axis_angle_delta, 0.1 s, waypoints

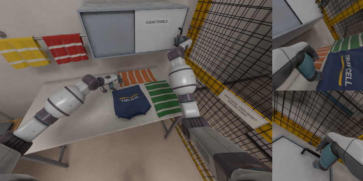R 942 -345 497, 99 12 0, 12 -99 0, 42, tips 21 27 153, 29 89 154, 6 89 154. L 724 158 194, 30 -21 -93, -76 53 -37, 55, tips 21 -20 153, 30 -96 155, 6 -96 155. Base. Head 0 46. Camera 116 0 764, 69 0 -72, 0 -100 0

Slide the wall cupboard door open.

right position: 0.0 0.0 -0.1; rotation: -0.62 0.08 0.78 0.5; gripper: 4.2; thumb: 0.0 0.0 -0.1; index: 0.0 0.0 0.0; middle: 0.0 0.0 0.0
left position: 0.0 0.0 0.0; gripper: 5.5; thumb: 0.0 0.0 0.0; index: 0.0 0.0 0.0; middle: 0.0 -0.1 0.0
base: 0.0 0.0 0.0
head: -0.1 0.4
